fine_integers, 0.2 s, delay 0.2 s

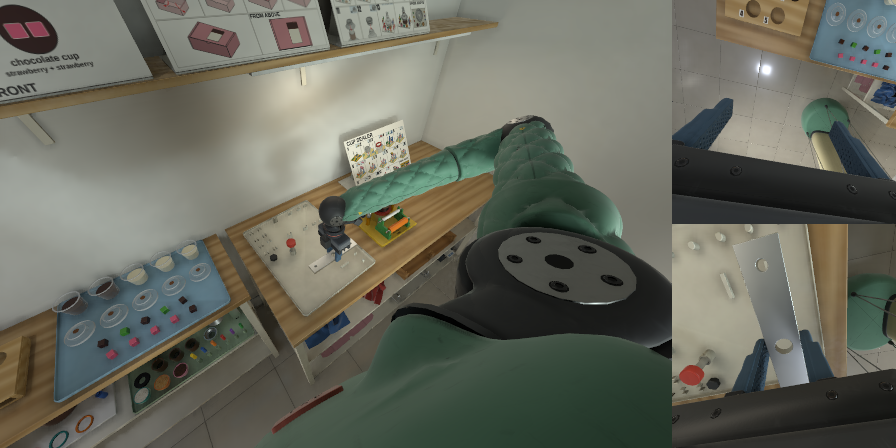R 511 -340 152, 0 0 -100, -100 -3 0, 36. L 625 635 593, 0 0 -100, 0 -100 0, 110. Base. Head -38 47. Camera 123 -46 830, 54 -42 -73, -61 -79 0
51118,-33969,15227,-22499,21875,-23,3577,62470,63536,59326,31393,-14,-14,11000,0,0,0,-6560,8185

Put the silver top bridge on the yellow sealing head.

52953,-44148,17930,-22408,21978,-22,26,62496,63483,59373,31409,-12,-18,11000,-1,-2,2,-6543,8182
